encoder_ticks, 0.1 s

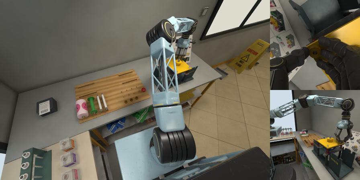R joints 12 63 -55 65 49 75 147, 736 -516 223, 0 0 -100, -87 49 0, 23, tips 0 -24 176, 30 15 176, 0 22 179, -30 15 176. Torso joints 545. Base. Head -19 53. Camera 10 178 888, 57 -20 -80, -33 -94 0
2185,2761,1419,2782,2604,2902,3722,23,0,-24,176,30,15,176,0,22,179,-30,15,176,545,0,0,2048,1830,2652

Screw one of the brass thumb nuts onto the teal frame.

2164,2786,1354,2787,2658,2927,3903,8,0,-14,173,30,15,176,0,14,176,-30,15,176,544,0,0,2048,1830,2652
